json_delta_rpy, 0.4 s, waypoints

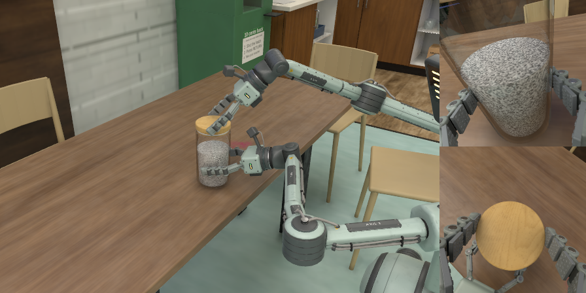R 738 207 191, 58 38 -72, 54 -84 0, 97. L 741 207 61, 93 27 -26, 28 -96 0, 97. Camera 114 1102 685, 49 -74 -46, -83 -56 1

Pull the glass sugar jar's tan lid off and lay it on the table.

{"right": {"position": {"x": -1.5, "y": 0.1, "z": 23.5}, "rotation": {"roll": -0.3, "pitch": -0.3, "yaw": -0.5}, "grip": 0.76}, "left": {"position": {"x": -0.6, "y": 0.1, "z": 1.2}, "rotation": {"roll": -0.3, "pitch": 0.0, "yaw": 0.1}, "grip": 0.75}}
